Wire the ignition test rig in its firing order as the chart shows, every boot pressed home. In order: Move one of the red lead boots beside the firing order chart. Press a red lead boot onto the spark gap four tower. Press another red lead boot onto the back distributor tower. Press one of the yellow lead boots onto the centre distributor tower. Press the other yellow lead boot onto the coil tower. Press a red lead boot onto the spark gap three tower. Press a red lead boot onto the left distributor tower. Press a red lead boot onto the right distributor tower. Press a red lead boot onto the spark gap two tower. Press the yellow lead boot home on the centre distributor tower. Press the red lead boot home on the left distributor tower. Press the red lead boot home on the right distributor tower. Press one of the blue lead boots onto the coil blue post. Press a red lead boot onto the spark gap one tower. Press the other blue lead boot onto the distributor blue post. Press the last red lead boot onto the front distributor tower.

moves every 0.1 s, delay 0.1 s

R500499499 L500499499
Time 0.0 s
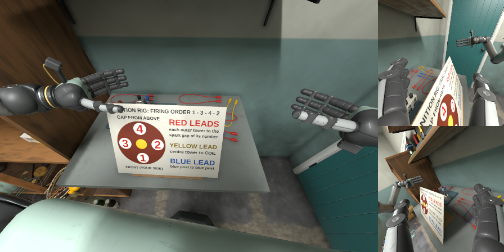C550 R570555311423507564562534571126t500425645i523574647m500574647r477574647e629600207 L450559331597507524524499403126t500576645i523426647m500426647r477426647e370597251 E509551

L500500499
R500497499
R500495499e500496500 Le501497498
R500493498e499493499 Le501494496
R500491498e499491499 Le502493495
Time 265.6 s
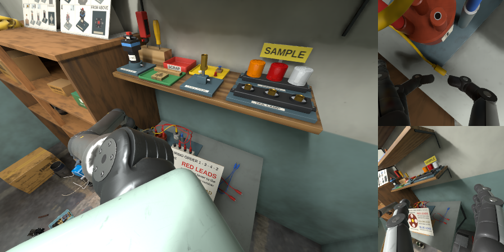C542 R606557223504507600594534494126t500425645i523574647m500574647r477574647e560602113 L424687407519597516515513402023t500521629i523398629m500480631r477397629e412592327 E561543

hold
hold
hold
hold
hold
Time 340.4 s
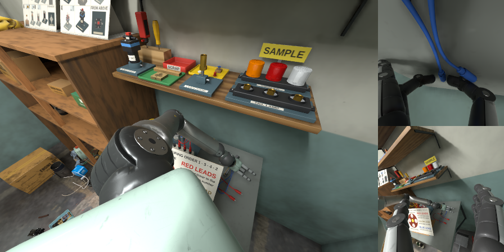C542 R606557223504507600594534494126t500425645i523574647m500574647r477574647e559602114 L582699369555579527442513580020t500520629i523401632m500482630r477398629e483594360 E561543

hold
Lt500499500i500497497m500501500
L499503498t500495500m500505500
hold
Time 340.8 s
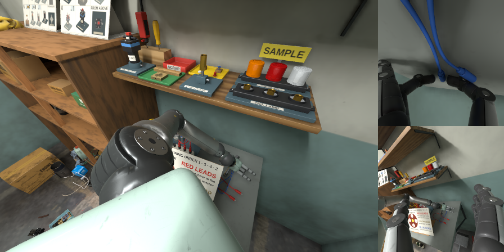C542 R606557223504507600594534494126t500425645i523574647m500574647r477574647e559602114 L582699369555579527441513580018t500519629i523401632m500483630r477398629e483594360 E561543

Lm500505500
Lt500497500m500505500
Lt500497500m500505500
Lt500497500m500505500
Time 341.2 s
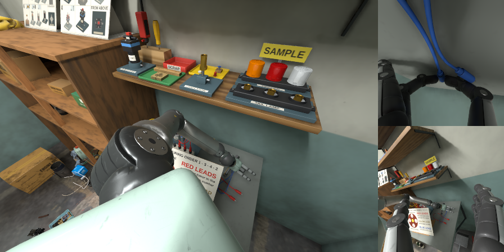C542 R606557223504507600594534494126t500425645i523574647m500574647r477574647e560602113 L582700369555579527441513580009t500515629i523401633m500489631r477398629e483594360 E561543

Lt500499499m500505497r500500501
Lt500492495i500499499m500514491r500504504
Lt500486491i500502502m500522483r500506505
Lt500485490i500505504m500523483r500508506
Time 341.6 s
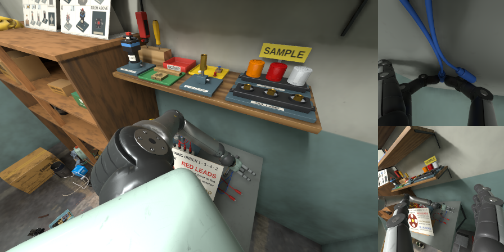C542 R606557223504507600594534494126t500425645i523574647m500574647r477574647e559602114 L582700368555579527441513580007t500515628i523403634m500491630r477400632e483594360 E561543

Lt500483489i500506504m500524482r500507505
Li500506505r500507505
Li500506505m500524483r500507504
Lt500482488i500507505r500507504
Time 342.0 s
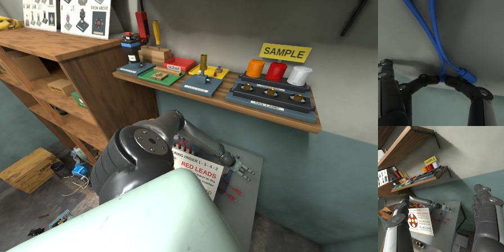C542 R606557223504507600594534494126t500425645i523574647m500574647r477574647e560602114 L583699368555579527442514580006t500515629i523405636m500491630r477409638e483594360 E561543

Li500506504r500507504
Lr500507504
L498500500
L498497501r500507503
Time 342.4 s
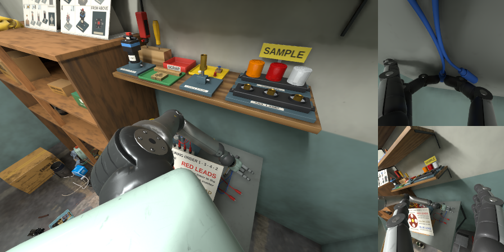C542 R606557223504507600594534494126t500425645i523574647m500574647r477574647e560602114 L583699368556579526442515580006t500514629i523409638m500491630r477417643e482594360 E561543

L499493502
L499488501
L499485500
L499484500501500500500t500486490i500498499m500520486r500502501
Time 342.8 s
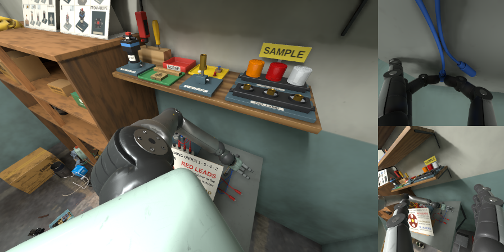C542 R606557223504507600594534494126t500425645i523574647m500574647r477574647e559602113 L582695368555579526442514580006t500514629i523415642m500491630r477422644e481592361 E561543

L500489500t500489493i500498499m500515491r500504502
Lt500492494m500512493
Li500498499r500501501
Lr500499500
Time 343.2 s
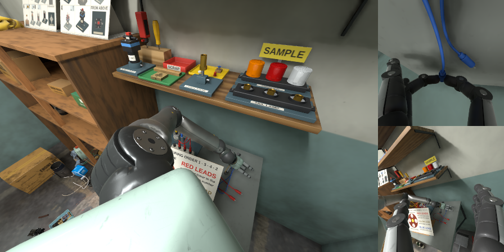C542 R606557223504507600594534494126t500425645i523574647m500574647r477574647e559602113 L582693368555579527442513580006t500514629i523413642m500491630r477425646e480591362 E561543

L498498500
L497492498500502497500
L496485497500505494500
L493478496500507492500
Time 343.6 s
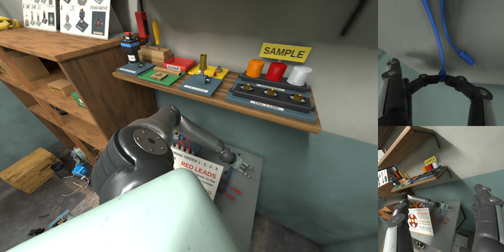C542 R606557223504507600594534494126t500425645i523574647m500574647r477574647e559602113 L582689367559577525445516582006t500515629i523413642m500491630r477424646e477589363 E561543

L492471495500509490500
L491466493499511488500t500490494i500498499m500513493r500499499
L491463492499512487500t500489493m500515491
L491462492498512486500t500487491m500518489
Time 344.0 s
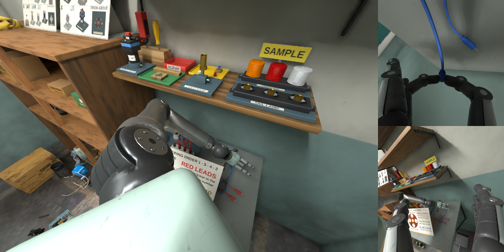C542 R606557223504507600594534494126t500425645i523574647m500574647r477574647e559602113 L579675364574566514461524589006t500514629i523412641m500491631r477423645e465582365 E561543

L490462491497513486500t500486490m500520486r500499500
L490463490497513486500t500484488m500522484
L491462490497513487500t500483487m500524482
L491462489497513487500
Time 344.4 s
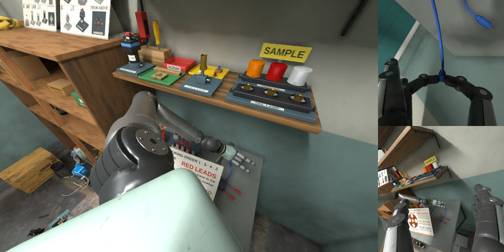C542 R606557223504507600594534494126t500425645i523574647m500574647r477574647e560602113 L575659360586550497484533593006t500514629i523412640m500491631r477422645e454574365 E561543

L491463489497513487500t500482487m500526482
L490463488497513486500
L491463487496513486500
L491463486496513487500
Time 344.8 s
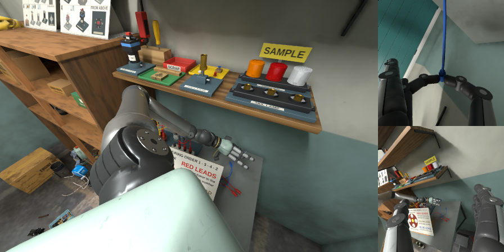C542 R606557223504507600594534494126t500425645i523574647m500574647r477574647e560602113 L571643354592532478509538592006t500514630i523411640m500491631r477422645e448568364 E561543

L490463486496513487500
L490464485496513487500
L491464484496513487500
L491463484496512487500
